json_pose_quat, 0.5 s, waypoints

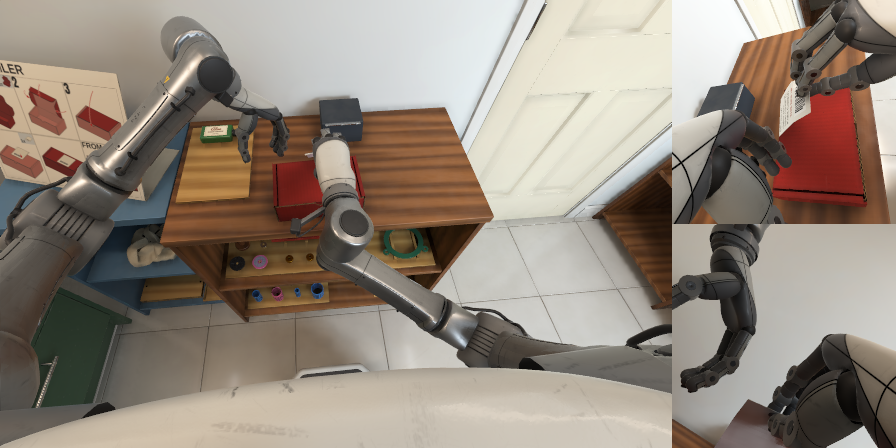R 604 -21 173, 82 4 -57, 57 2 82, 0, tips 18 44 133, 25 55 134, 7 58 134, -12 52 130. L 620 107 163, -24 15 -96, -52 81 26, 60, tips 12 -13 134, 25 -88 135, 7 -89 135, -11 -89 131. Base. Camera 124 -6 637, 53 -5 -85, -9 -100 0
{"right": {"position": [0.604, -0.021, 0.173], "rotation": [0.316, 0.614, 0.640, 0.336], "gripper": 0.000, "thumb": [0.018, 0.044, 0.133], "index": [0.025, 0.055, 0.134], "middle": [0.007, 0.058, 0.134], "ring": [-0.012, 0.052, 0.130]}, "left": {"position": [0.620, 0.107, 0.163], "rotation": [0.095, 0.287, -0.947, -0.108], "gripper": 0.060, "thumb": [0.012, -0.013, 0.134], "index": [0.025, -0.088, 0.135], "middle": [0.007, -0.089, 0.135], "ring": [-0.011, -0.089, 0.131]}, "base": [0.000, 0.000, 0.000]}

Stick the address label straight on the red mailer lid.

{"right": {"position": [0.598, -0.025, 0.143], "rotation": [0.271, 0.642, 0.613, 0.371], "thumb": [0.014, 0.054, 0.130], "index": [0.023, 0.048, 0.131], "middle": [0.007, 0.054, 0.132]}, "left": {"position": [0.620, 0.107, 0.164], "rotation": [0.092, 0.293, -0.946, -0.103], "index": [0.024, -0.089, 0.135]}, "base": [-0.001, 0.001, 0.000]}
